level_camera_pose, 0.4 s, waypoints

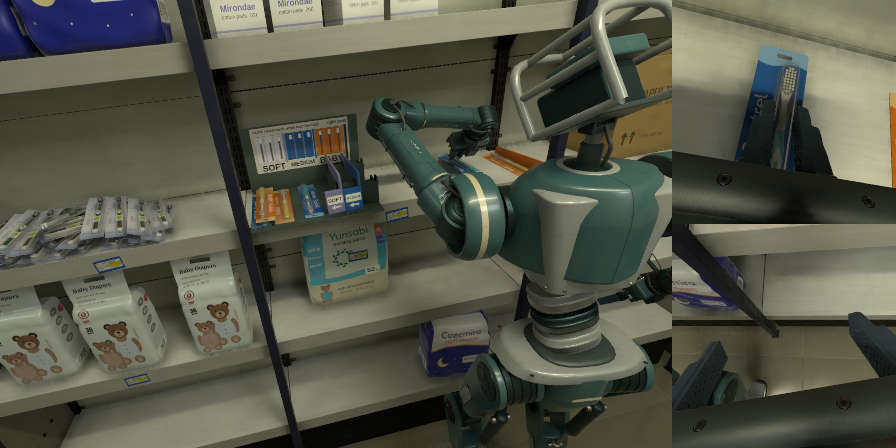R 799 803 859, -26 77 59, 92 0 40, 110. L 358 401 1130, -13 70 70, 98 0 19, 17. Base. Camera 1595, -5 48 88, 100 9 0
R700701465474577559592500540110 L589600533487570570598500519017 B500500500

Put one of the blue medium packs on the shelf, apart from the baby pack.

L589602531487571569598499519014
